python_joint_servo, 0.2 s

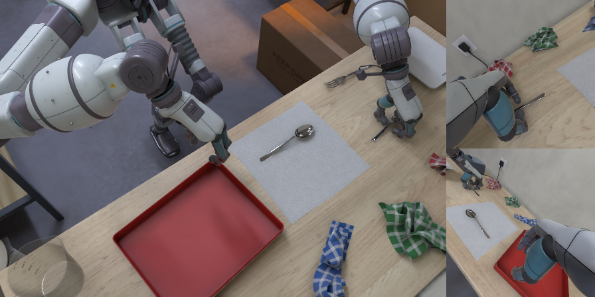R joints 113 64 -54 124 76 -83 37, 669 -234 1006, 0 0 -100, 94 34 0, 44, tips 22 26 153, 30 90 155, 6 90 154. L joints 98 50 -53 102 49 -82 46, 846 280 850, 0 0 -100, -100 -7 0, 7, tips 24 -39 133, 26 -78 135, 8 -54 93. Torso joints 277. Base. Camera 1069 -467 1790, -41 29 -87, 58 82 0
right.servo_j([1.970, 1.113, -0.942, 2.166, 1.323, -1.457, 0.640])
right.gripper.move(0.044)
right.move_thumb(0.022, 0.026, 0.153)
right.move_index(0.030, 0.090, 0.155)
right.move_middle(0.006, 0.090, 0.154)
left.servo_j([1.719, 0.878, -0.930, 1.780, 0.848, -1.424, 0.802])
left.gripper.move(0.007)
left.move_thumb(0.024, -0.039, 0.133)
left.move_index(0.026, -0.078, 0.135)
left.move_middle(0.008, -0.054, 0.093)
torso.move(0.277)
base.move(0.000, 0.000, 0.000)

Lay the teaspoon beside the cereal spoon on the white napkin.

left.gripper.move(0.003)
left.move_thumb(0.024, -0.042, 0.133)
left.move_index(0.026, -0.074, 0.135)
